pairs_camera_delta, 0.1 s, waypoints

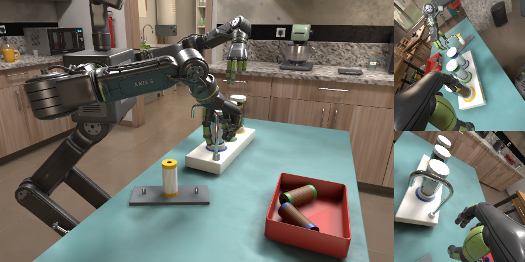R 57 19 777, -1 94 35, 78 -21 59, 44, tips 15 17 124, 24 77 126, 7 76 125, -10 40 66, -21 39 59. L 138 -207 1164, -2 94 34, 21 -33 92, 74, tips 15 -2 124, 23 -91 126, 6 -92 125, -10 -40 66, -21 -39 60. Base. Camera 432, 1 -94 -35

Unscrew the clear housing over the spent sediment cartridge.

R: position x=+0 y=+0 z=+1 rotation rx=-0.1 ry=+0.1 rz=+0.0 grip=+1 thumb thumb_x=+0 thumb_y=+0 thumb_z=+0 index index_x=+0 index_y=+0 index_z=+0 middle middle_x=+0 middle_y=+0 middle_z=+0 ring ring_x=+0 ring_y=+0 ring_z=+0 little little_x=+0 little_y=+0 little_z=+0 | L: position x=-1 y=+0 z=+0 grip=+1 thumb thumb_x=+1 thumb_y=+0 thumb_z=+0 index index_x=+0 index_y=-1 index_z=+0 middle middle_x=+0 middle_y=-1 middle_z=+0 ring ring_x=+0 ring_y=+0 ring_z=+0 little little_x=+0 little_y=+0 little_z=+0 | base forward=+3 left=+11 turn_left=-3.3
